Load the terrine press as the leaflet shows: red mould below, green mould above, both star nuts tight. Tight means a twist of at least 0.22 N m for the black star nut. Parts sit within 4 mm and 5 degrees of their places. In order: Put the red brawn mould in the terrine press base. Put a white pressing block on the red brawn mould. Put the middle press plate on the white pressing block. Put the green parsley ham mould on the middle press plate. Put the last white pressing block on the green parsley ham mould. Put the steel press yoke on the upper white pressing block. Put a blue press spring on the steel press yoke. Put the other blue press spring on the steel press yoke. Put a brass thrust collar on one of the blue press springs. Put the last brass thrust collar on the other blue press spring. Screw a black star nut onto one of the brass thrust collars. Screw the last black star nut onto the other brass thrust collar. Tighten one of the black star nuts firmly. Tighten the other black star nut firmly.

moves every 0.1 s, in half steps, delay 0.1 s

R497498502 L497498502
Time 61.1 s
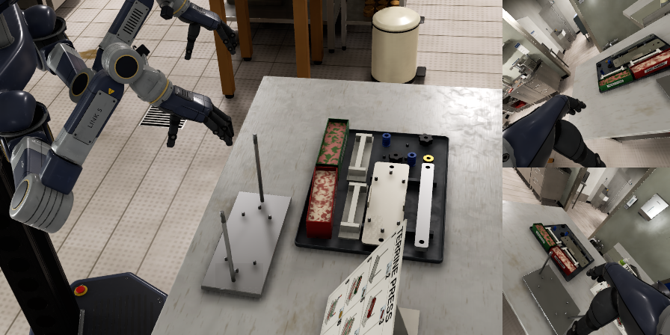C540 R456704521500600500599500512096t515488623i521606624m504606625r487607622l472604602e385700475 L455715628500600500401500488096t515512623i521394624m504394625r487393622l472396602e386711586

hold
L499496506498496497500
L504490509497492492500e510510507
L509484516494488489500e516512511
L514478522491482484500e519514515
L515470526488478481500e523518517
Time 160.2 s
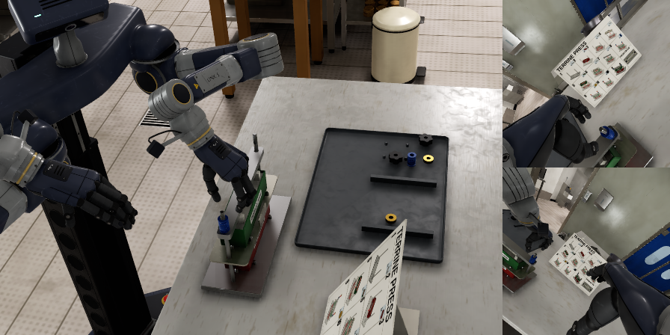C540 R420691453520598498597480487096t515488623i521606624m504606625r487607622l472604602e340708446 L471726498500600499412500548047t515485625i524423625m506423625r490460560l478460554e490689577

L582504568500472500500
L581512566500472500500r500499503l500500502e519508564
L578520566502472499500r500500502e516508563
L578528566502472499500e513514560
L578532566500472500500r500501501e511520560
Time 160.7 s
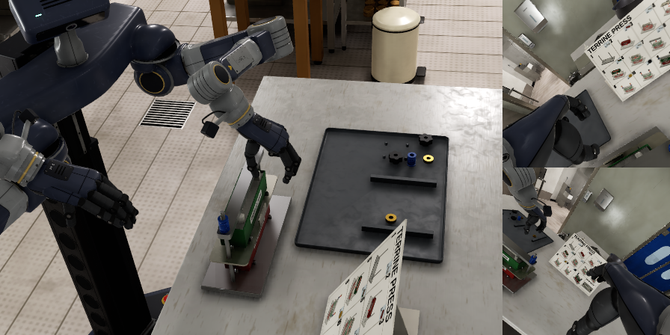C540 R420691453520598498597480487096t515488623i521606624m504606625r487607622l472604602e340708446 L494727516500600499403500524052t514487625i524420625m506420625r490459564l478460558e495690595

L577536564500472500500r500501501l501501501e508522557
L576538563500472500500e506522551
L576538563500474500500e504522548
L576538563502474499500e502526546
L576540563502472499500e500522540
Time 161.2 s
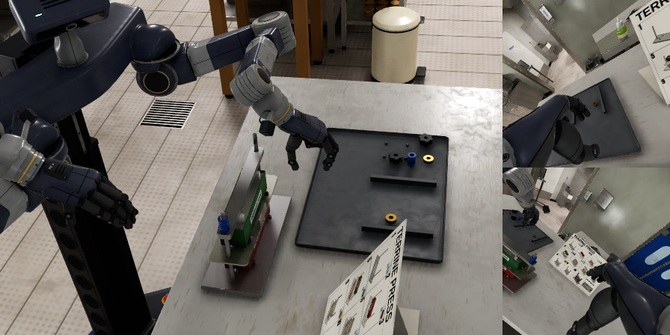C540 R420691453520598498597480487096t515488623i521606624m504606625r487607622l472604602e340708446 L515737533500600499400500498052t514487625i524420625m506420625r490460566l479461560e497696611

L576540563500472500500e499522538
L576538563499472498500e498522534
L574538564500472497500e498522527
L574540564502474499500e499522518
L576540563500474500500e500520513
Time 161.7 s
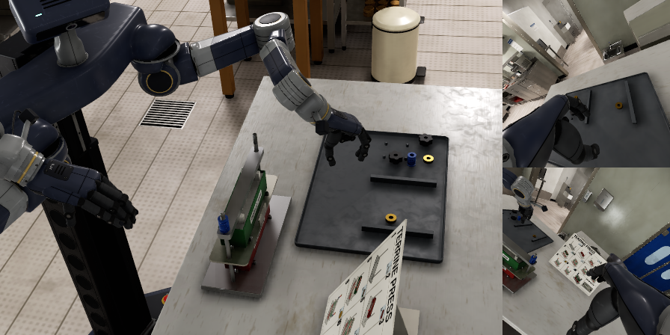C540 R420691453520598498597480487096t515488623i521606624m504606625r487607622l472604602e340708446 L537748550500600500404500471052t514487625i524420625m506420625r490460566l479461560e497703621

L576538563500472500500e500520507
L575538561499472498500e501520502
L575538561500474497500
L575538561502474499500
L575538561500472500500
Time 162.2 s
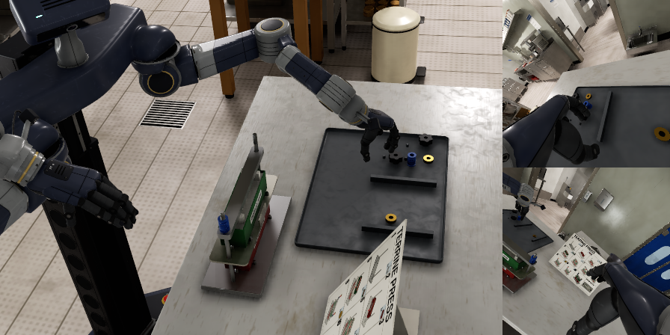C540 R420691453520598498597480487096t515488623i521606624m504606625r487607622l472604602e340708446 L558759568500600500415500448052t514487625i524420625m506420625r490460566l479461560e497708623

L575538561499472498500e506518475
L571538559500474497500
L558530549500480497500
L542522536502484499500
L523510520502490499500
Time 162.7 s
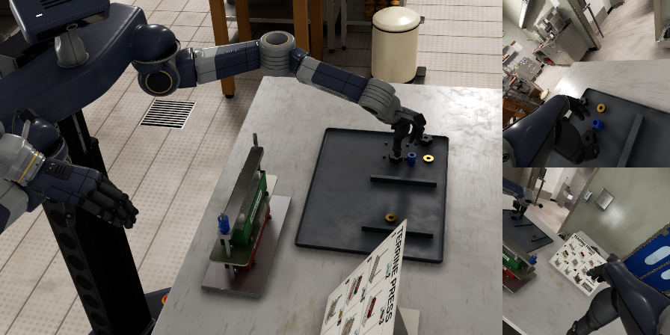C540 R420691453520598498597480487096t515488623i521606624m504606625r487607622l472604602e340708446 L578770584500600500430500429052t514487625i524420625m506420625r490460566l479461560e498714616

L508502507
L501498502499500498500
hold
hold
hold
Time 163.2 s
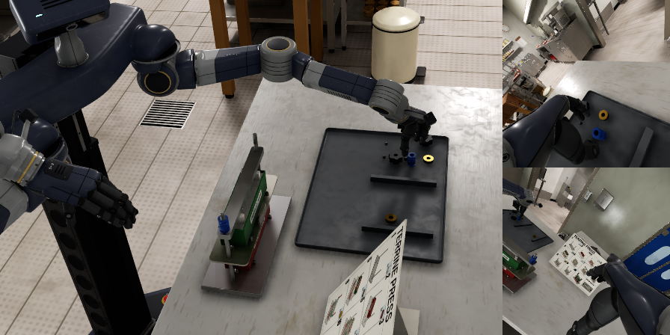C540 R420691453520598498597480487096t515488623i521606624m504606625r487607622l472604602e340708446 L581772586500600500433500426052t514487625i524420625m506420625r490460566l479461560e499715613

hold
L497500500
L496500498
hold
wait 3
Le499516496
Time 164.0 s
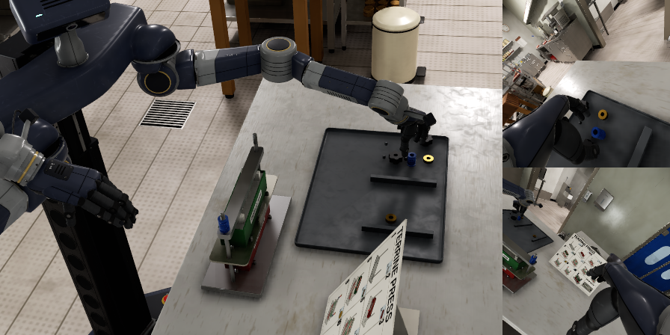C540 R420691453520598498597480487096t515488623i521606624m504606625r487607622l472604602e340708446 L581772586500600500433500426052t514487625i524420625m506420625r490460566l479461560e499716613

Le500530493
Le496530495
Le498528491
Le497528490
hold
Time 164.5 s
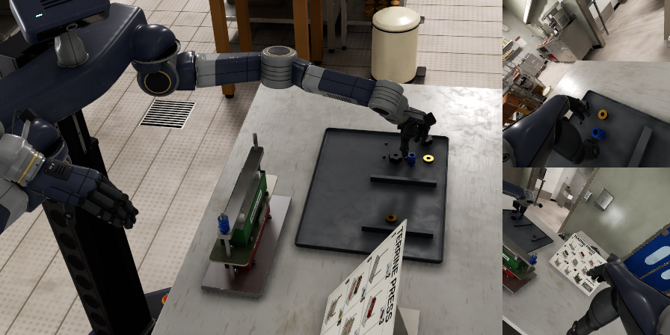C540 R420691453520598498597480487096t515488623i521606624m504606625r487607622l472604602e340708446 L581772586500600500433500426052t514487625i524420625m506420625r490460566l479461560e498722612

hold
hold
Lt501495500i500505500m500505500
L498500501
L498514501t500495500i500505500m500505500
L497532502t500496500i500504500m500505500
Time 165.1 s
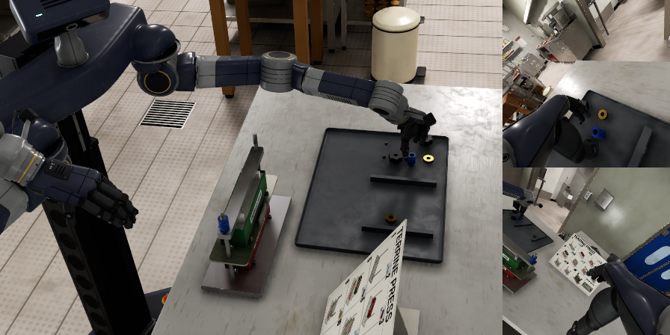C540 R420691453520598498597480487096t515488623i521606624m504606625r487607622l472604602e340708446 L581772586500600500433500426045t515483625i524424625m506423625r490460566l479461560e498724612

L496540501t500496500i500504500m500505500
L498536501t500496500i500504500m500505500
L498520501t500495500i500504500m500505500
Lt500495500i500504500m500505500
Lt500495500i500504500m500505500
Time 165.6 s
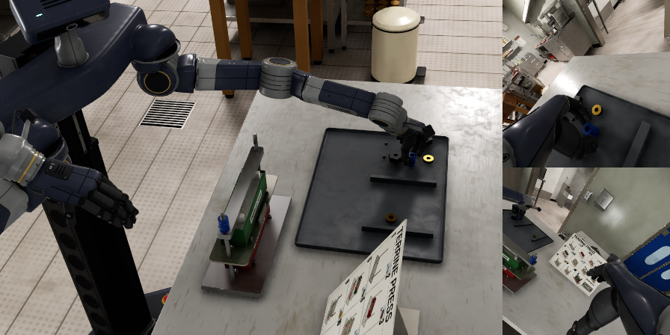C540 R420691453520598498597480487096t515488623i521606624m504606625r487607622l472604602e340708446 L581781586500600500433500426032t515477625i524430625m506431625r490460566l479461560e497728611

Lt500495500i500504500m500505500
Lt500495500i500504500m500505500
Lt500495500i500504500m500505500
Lt500495500i500504500m500505500
Lt500499499i500504500m500502500
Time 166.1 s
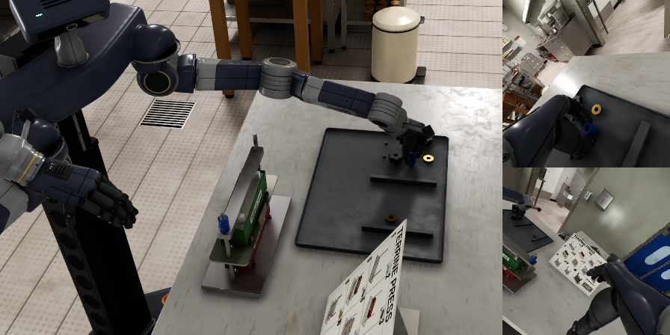C540 R420691453520598498597480487096t515488623i521606624m504606625r487607622l472604602e340708446 L581780586500600500433500426017t515470625i524437625m506439625r490460566l479461560e497728611

Lt500497499i499500500
L498500501t500492497i499502499m500503498l500500499
Lt501486496i499504498m500505497r500500497l500500497
Lt501488497m500505498l501500497
Lt500490498r500500497
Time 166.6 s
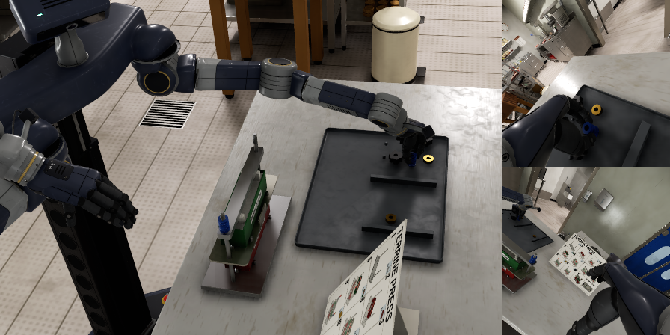C540 R420691453520598498597480487096t515488623i521606624m504606625r487607622l472604602e340708446 L581781586500600500433500426014t515468624i523438625m506440625r490460565l479461558e497728611

Lr500500497l501499498
L497494502l500500498
L497470502r500500497l500500498
L493444500500502500500t501490497r500500497l500500498
L471428495500512500500
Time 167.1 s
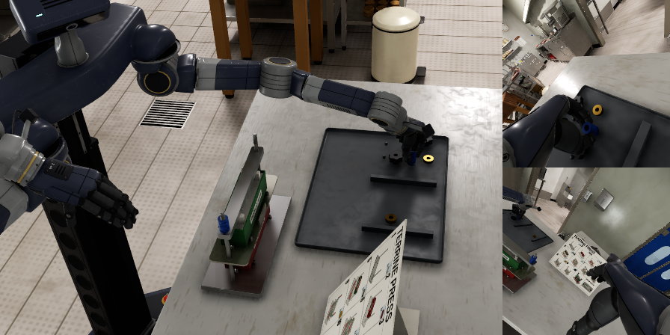C540 R420691453520598498597480487096t515488623i521606624m504606625r487607622l472604602e340708446 L581778586500600500433500426014t515468624i523438625m506440625r490460560l479461555e497727612

L446422489500524500500r500499498l500499498e495482562
L427430483500532500500e488486573
L417440480498536501500t501488496i499506498m500506497e484492568
L416446479500538503500t501487496i499507498m500507497r499499499l500499499
L415446477501538502500t501486496
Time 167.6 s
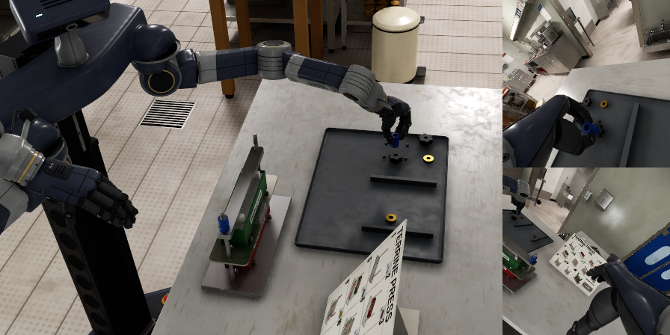C540 R420690453520598498597480487096t515488623i521606624m504606625r487607622l472604602e340708446 L566759582501600500418501443013t515467624i523438625m506440625r490459557l479459552e495723628

L413446476500538503500r500499499l500499499
L415444477500538503500r500499499e489486531
L415444477498538501500r500498499e489482529
L415446477498538501500e491482522
L415446477501538502500e493466520
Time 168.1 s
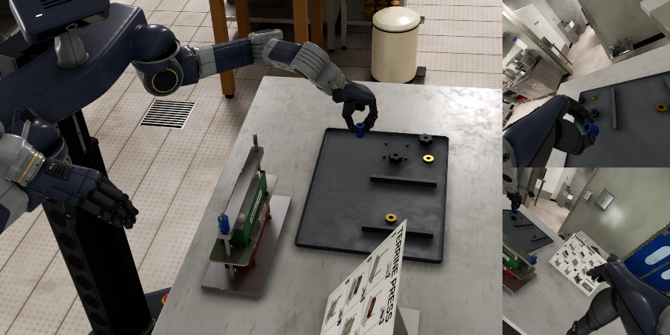C540 R420691453520598498597480487096t515488623i521606624m504606625r487607622l472604602e340708446 L543744575501600500403501476013t515467624i524438625m506440625r490457556l478458551e491720638

Re502502499 L417444478501538502500e488438527
L416442476500538503500e485428529
L415444477498538501500e481430525
L412448477498538501500e485450517
L412450477500538503500e494468502
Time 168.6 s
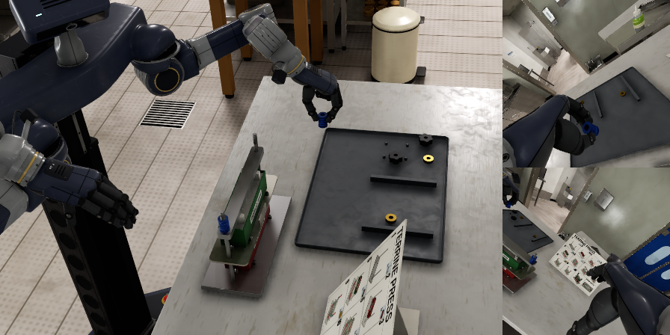C540 R420691453520598498597480487096t515488623i521606624m504606625r487607622l472604602e340708446 L520729569501600500401501511013t515467624i524438625m506440625r490457556l478458551e487705646

L412460474500538503500e509498486
L409472474500538503500
L407488473500540503500
L408498475498538501500
L419504479498532501500
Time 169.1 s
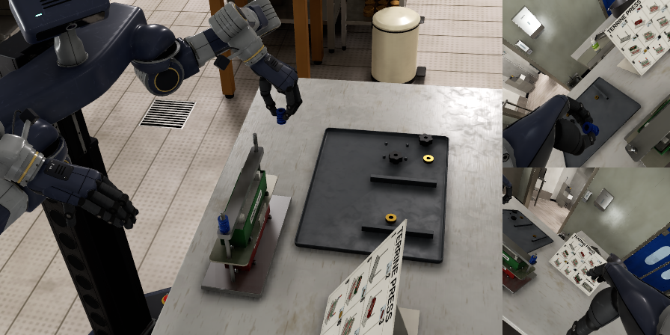C540 R420691453520598498597480487096t515488623i521606624m504606625r487607622l472604602e340708446 L496721561501600501411500546013t515467624i524438625m506440625r490457556l478458551e488702643

L438504485500524503500
L464502490500514503500
L485500497
hold
hold
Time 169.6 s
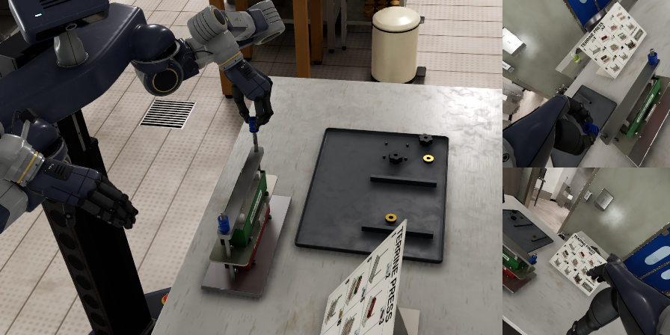C540 R420691453520598498597480487096t515488623i521606624m504606625r487607622l472604602e340708446 L482721557500600500421500561013t515467624i524438625m506440625r490457556l478458551e491703639

L500500503
hold
hold
hold
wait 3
L497508502499500498500e494496515
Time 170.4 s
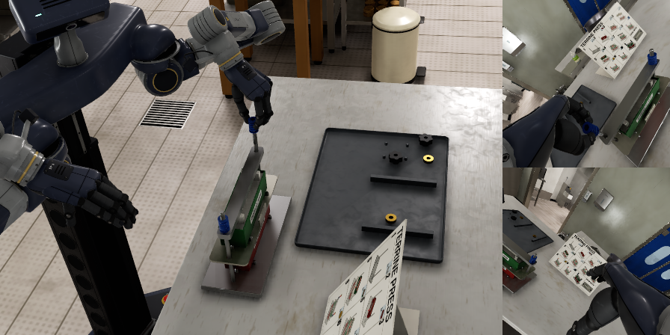C540 R420691453520598498597480487096t515488623i521606624m504606625r487607622l472604602e340708446 L482722557500600500421500561013t515467624i524438625m506440625r490457556l478458551e491703639

L497518502498500497500e487492523
L497520502e489494519
L500516503e491496514
L500508503
L498502501
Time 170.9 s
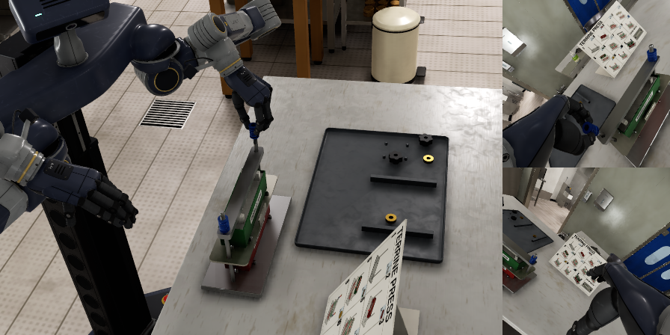C540 R420691453520598498597480487096t515488623i521606624m504606625r487607622l472604602e340708446 L482726558501600499421501561013t515467624i524438625m506440625r490457556l478458551e488702643

hold
hold
L500516503
L500534503
L497538502
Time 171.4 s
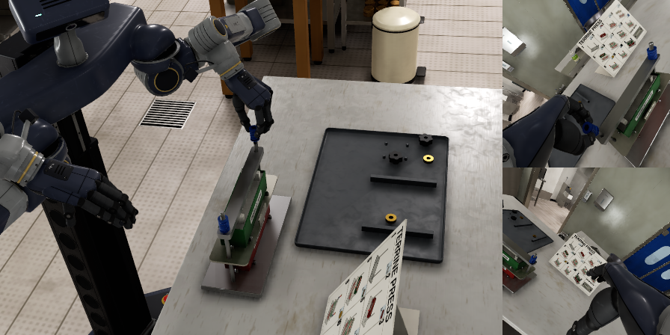C540 R420691453520598498597480487096t515488623i521606624m504606625r487607622l472604602e340708446 L482729557501600499421501561013t515467624i524438625m506440625r490457556l478458551e488703644

L498534504
L500528503
L498520501
L497510502
Lt501487496m499508496
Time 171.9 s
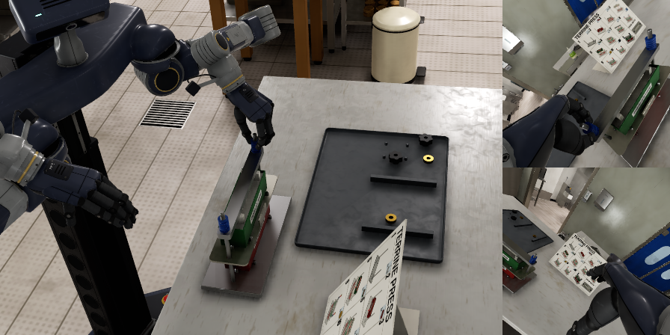C540 R420691453520598498597480487096t515488623i521606624m504606625r487607622l472604602e340708446 L482737557501600499421501561013t515467624i524438625m506440625r490457556l478458551e488708645

hold
hold
Lt500493498i500503499m500503499
Lt499500500i500501500m501499501
Lt500502500i500498500m501498500
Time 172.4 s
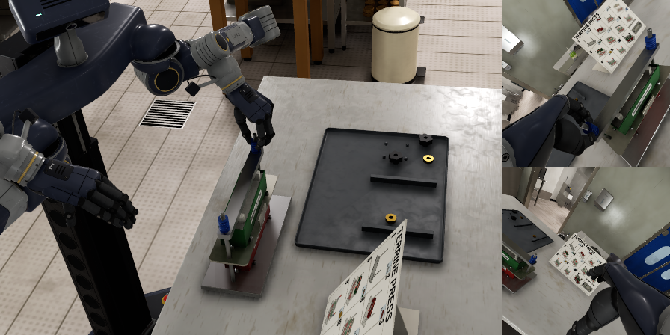C540 R420691453520598498597480487096t515488623i521606624m504606625r487607622l472604602e340708446 L482737557501600499421501561013t515467624i524437625m505441625r490457556l478458551e488709645

L498496501t500503500i500497500m500497500
L500472503t500503500i500496500m500496500
L504446502t500508500i500492500m500491500r500501502l500501501e501468494
L530440493t500515500i500485500m500484500r500504504l501503503e501466492
L561446484500498500500t500516500i500485500m500483500r500501505l500501504
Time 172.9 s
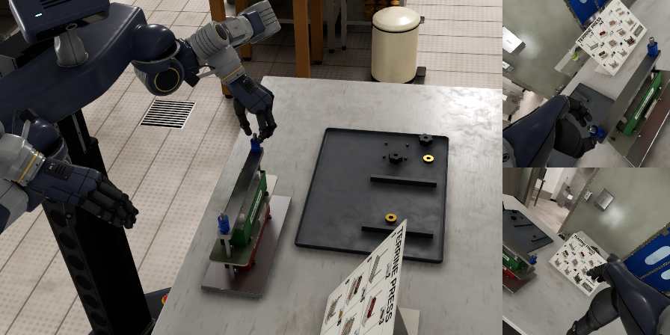C540 R420691453520598498597480487096t515488623i521606624m504606625r487607622l472604602e340708446 L484729557501600499421502561029t515475625i524430625m506432625r490458557l478459551e488705645

L584468478i500491500r500501503l500501503
L598494473500498500500r500499504l500499504
L599516472500496500500l501501504e513514480
L596532474r500500503l501501504e511520481
L590548476499496498500r500500502e511528481
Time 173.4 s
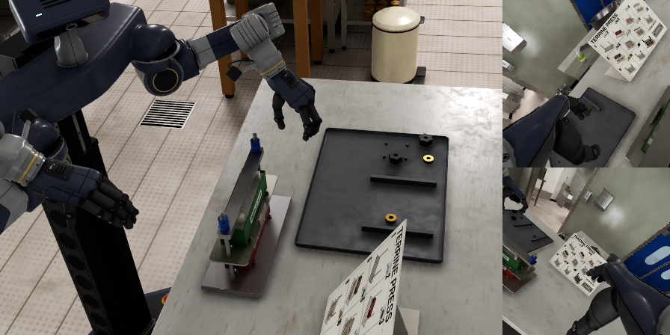C540 R420691453520598498597480487096t515488623i521606624m504606625r487607622l472604602e340708446 L508726550500600500419500559056t515489625i524418625m506418625r490459563l479461558e490704640

L583560477499496498500
L579568478499496498500r500501501
L577574479r500501501
L573576480500498497500e509538473
L570578479500496497500e508534474
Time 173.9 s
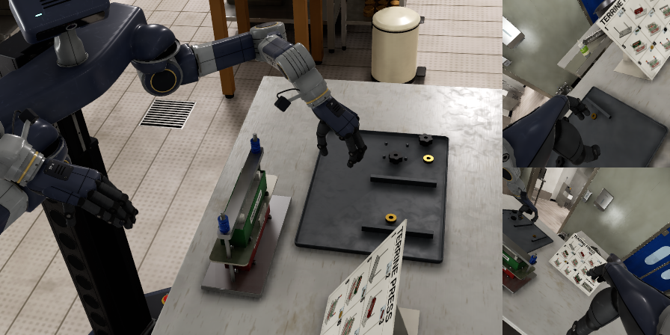C540 R420691453520598498597480487096t515488623i521606624m504606625r487607622l472604602e340708446 L532744544499600500418500557056t515489625i524418625m506417625r490460566l479461560e494714634

L570578479e507536472
L571578481499496498500e508536464
L571578481e508532458
L568576481499498498500
L557562482499498498500
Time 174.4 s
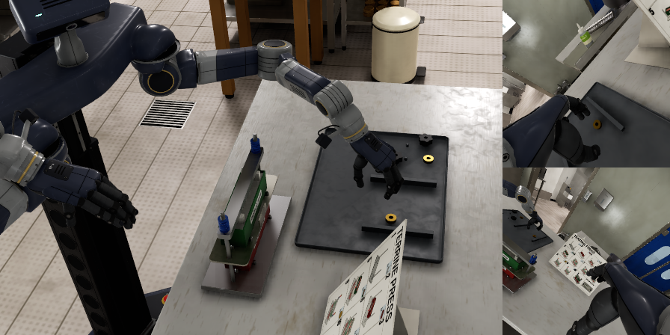C540 R420691453520598498597480487096t515488623i521606624m504606625r487607622l472604602e340708446 L552765538500600500416500554056t515489625i524418625m506417625r490460566l479461560e496723625

L540546487
L522526493499498498500
L507510500
hold
L498500501
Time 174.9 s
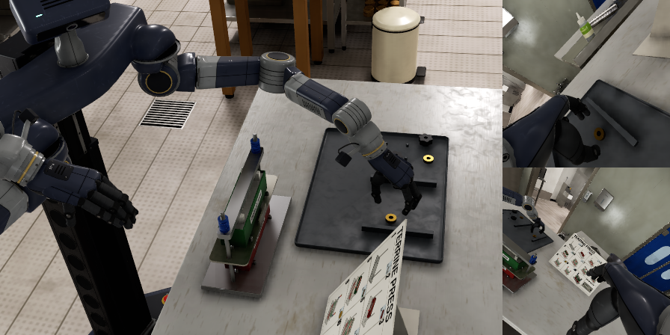C540 R420691453520598498597480487096t515488623i521606624m504606625r487607622l472604602e340708446 L560774535500600500415500553056t515489625i524418625m506417625r490460566l479461560e497727617

hold
L498500501
L498502501t500496500i500504500m500504500
L497510502t500495500i500505500m500505500
L497522502t500495500i500505500m500505500
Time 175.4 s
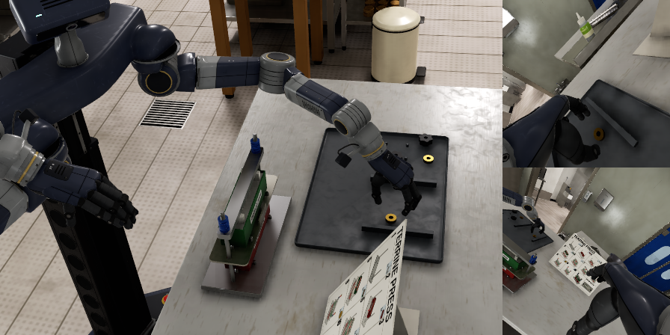C540 R420691453520598498597480487096t515488623i521606624m504606625r487607622l472604602e340708446 L560774535500600500415500553052t515487625i524420625m506420625r490460566l479461560e497728617

L500530503t500496500i500505500m500505500
L500532503t500496500i500505500m500505500
L498530501t500496500i500505500m500505500
L498526501t500496500i500505500m500505500
L498516501t500495500i500505500m500505500
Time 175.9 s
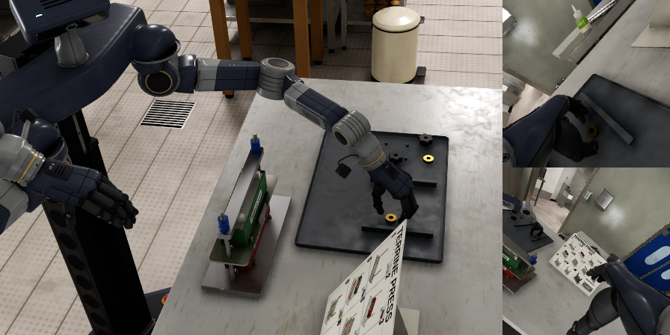C540 R420691453520598498597480487096t515488623i521606624m504606625r487607622l472604602e340708446 L560783535500600500415500553037t515480625i524428625m506428625r490460566l479461560e496732617

Lt500495500i500505500m500505500
L498502501502500499500t500495500i500505500m500505500
Lt500494500i500505500m500505500e502492499
L500502503t500493499i500505500m500505500
Lt500493499i500505500m500505500
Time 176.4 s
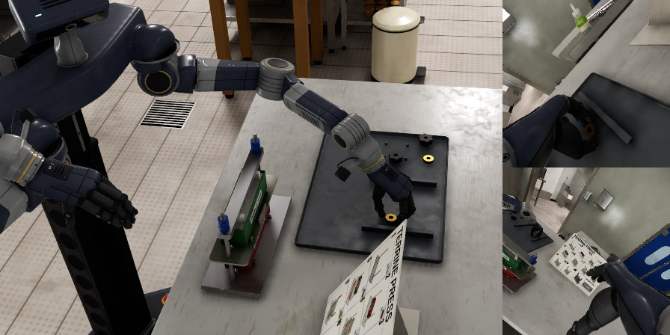C540 R420691453520598498597480487096t515488623i521606624m504606625r487607622l472604602e340708446 L560784535500600500415500553025t515476625i524436625m506436625r490460566l479461560e496732616

Lt500494500i500505500m500505500
Lt500499500i499500500m500505500
Lt500496499i499502499m500501499
Lt501490497i499505498m500503498r500500499l500499499
Lt501485496i499508498m500505497r500500497l501500497
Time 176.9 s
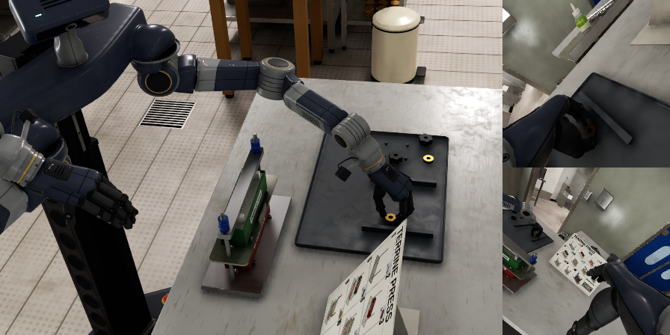C540 R420691453520598498597480487096t515488623i521606624m504606625r487607622l472604602e340708446 L560784535501600500415500553020t515474625i524439625m506440625r490460566l479461560e496732616

Lt501484496l501500497
Li498508498m500506498r500500497l501500497
Lr500500497l501500497
L498498501r500500497
L500476503i499508497m500506497r500500497l500500498
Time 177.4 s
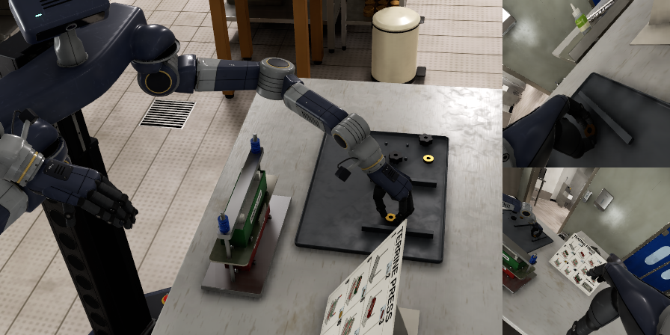C540 R420691453520598498597480487096t515488623i521606624m504606625r487607622l472604602e340708446 L560784535501600500415500553017t515472624i524439626m506440625r490460561l480461555e496732616

L496448501t501487497i499507498m500505498r500499497l500500498
L476428495t501489497i499506498m500504498l500499498
L453422485r499499498
L436428476t501488497i499507498l500499499e507464500
L424438467t501487497m500506498r500499499l500499499e506464495
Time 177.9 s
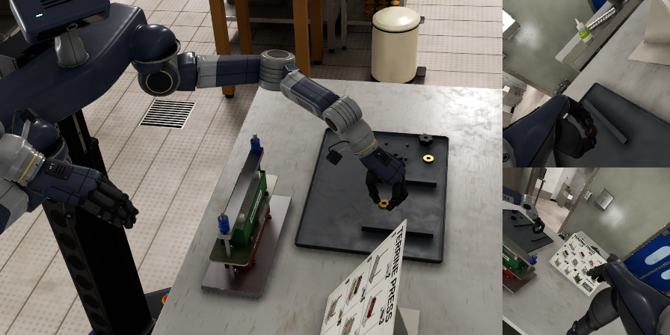C540 R420691453520598498597480487096t515488623i521606624m504606625r487607622l472604602e340708446 L553768533501600500415501553018t515472624i524439626m506440625r490459557l479460552e497726618

L419444466t502485496i499508497l500499499e506470488
L419446466m499507497r500499499e505474484
L419446466r499499499l500499499e506472478
L419444466e507464472
L419444466
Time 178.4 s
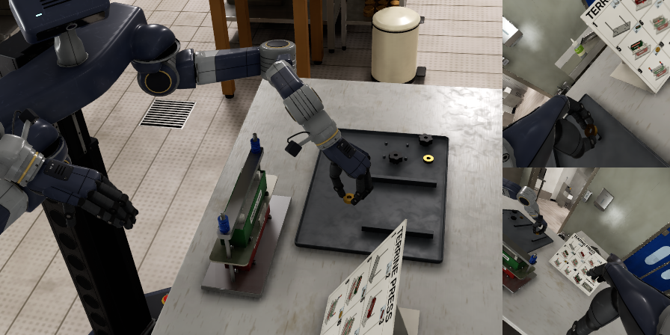C540 R420691453520598498597480487096t515488623i521606624m504606625r487607622l472604602e340708446 L531753523501600500415501553017t515472624i524439625m506440625r490458556l478458551e498718615

L419444466
L419444466
L420444468
L420444468t502487497i498507498m500505498r500499500e497460450
L420446468t502488497m500504498e493458445
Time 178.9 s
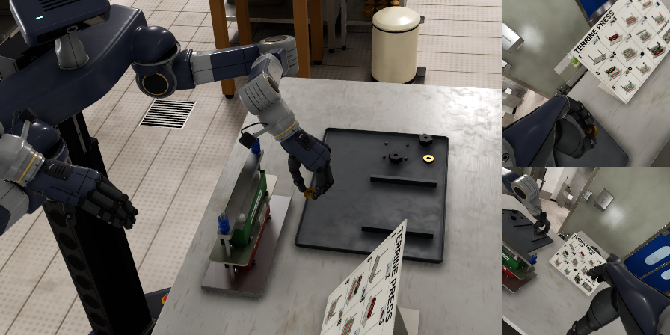C540 R420691453520598498597480487096t515488623i521606624m504606625r487607622l472604602e340708446 L509737513501600500415501553017t515472624i524439625m506440625r490457556l478458551e499708604

L419448466t502487497m500505498e489458443
L416452466t501488497i499507498m500504498
L413458466t501487497i499508498m500505498
L409470464t501489497i499507498m500504498
L408484462e471476429
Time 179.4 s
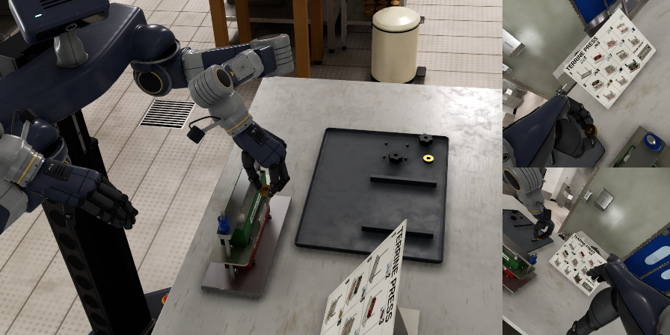C540 R420691453520598498597480487096t515488623i521606624m504606625r487607622l472604602e340708446 L486725503501600500415500553018t515472624i524439626m506440625r490457556l478458550e496697587

L410496465
L425504472t501488497
L444506480t501489497m500504499
L470504490
L489500499
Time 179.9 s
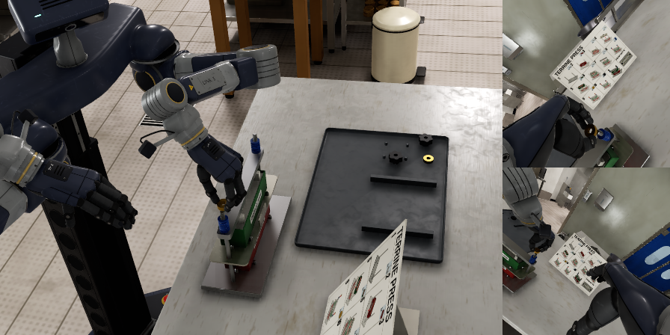C540 R420691453520598498597480487096t515488623i521606624m504606625r487607622l472604602e340708446 L466725494501600501415500553018t515472624i524439626m506440625r490457556l478458550e488694570

hold
hold
hold
hold
L498508501497500500500
L497518500
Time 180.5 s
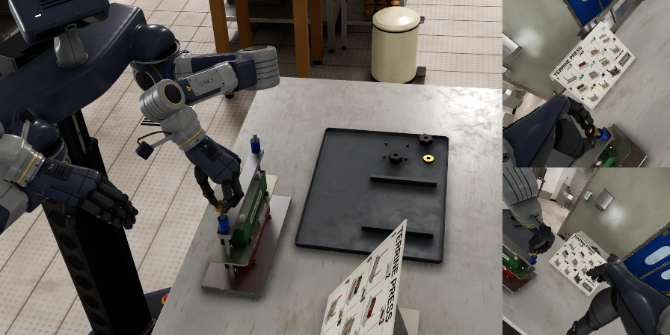C540 R420691453520598498597480487096t515488623i521606624m504606625r487607622l472604602e340708446 L466725493501600501415500553018t515472624i524439626m506440625r490457556l478458550e487694569

L498520501499500498500
L500518503
L500510503
hold
hold
